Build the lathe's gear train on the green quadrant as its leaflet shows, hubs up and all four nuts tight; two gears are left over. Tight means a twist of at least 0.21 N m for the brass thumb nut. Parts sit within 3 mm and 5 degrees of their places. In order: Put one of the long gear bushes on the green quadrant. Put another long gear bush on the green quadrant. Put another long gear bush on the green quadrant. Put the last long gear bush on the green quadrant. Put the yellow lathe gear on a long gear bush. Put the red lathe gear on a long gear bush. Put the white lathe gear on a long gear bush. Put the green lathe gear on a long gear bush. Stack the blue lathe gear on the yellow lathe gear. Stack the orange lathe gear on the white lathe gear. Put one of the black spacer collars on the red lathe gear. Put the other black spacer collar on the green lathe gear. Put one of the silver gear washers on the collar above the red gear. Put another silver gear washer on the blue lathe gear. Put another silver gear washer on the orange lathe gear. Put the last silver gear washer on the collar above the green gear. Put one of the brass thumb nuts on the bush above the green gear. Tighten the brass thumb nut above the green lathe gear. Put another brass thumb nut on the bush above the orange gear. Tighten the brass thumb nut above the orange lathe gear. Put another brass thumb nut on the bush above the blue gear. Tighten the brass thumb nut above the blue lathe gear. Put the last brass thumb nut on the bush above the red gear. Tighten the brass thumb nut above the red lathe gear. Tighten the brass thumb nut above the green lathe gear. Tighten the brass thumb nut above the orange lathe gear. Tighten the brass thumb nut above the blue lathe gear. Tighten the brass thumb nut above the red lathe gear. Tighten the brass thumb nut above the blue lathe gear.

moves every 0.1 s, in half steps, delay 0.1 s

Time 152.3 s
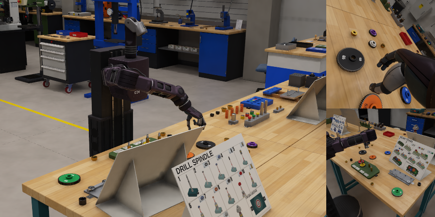C516 R543663738500600500600500493042t513512604i520566606m505567606r491534555l482533550e464596708

B531500500
B516500500
hold
hold
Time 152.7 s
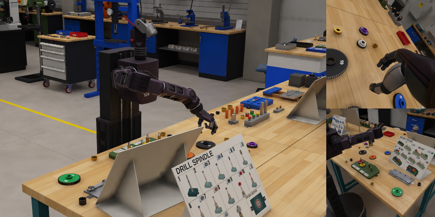C516 R554663729500600501600500493042t513512604i520566606m505567606r491534555l482533550e474596699

hold
hold
hold
hold
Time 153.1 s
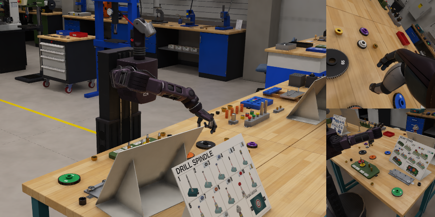C516 R553662730500600500600500493042t513512604i520566606m505567606r491534555l482533550e474596699

hold
R502498504
R515500511
R535504520
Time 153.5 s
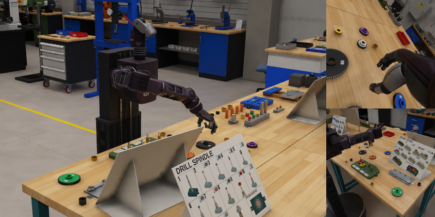C516 R553662730500600500600500493042t513512604i520566606m505567606r491534555l482533550e474596699

R558506533
R578508542
R592510551
R597512555
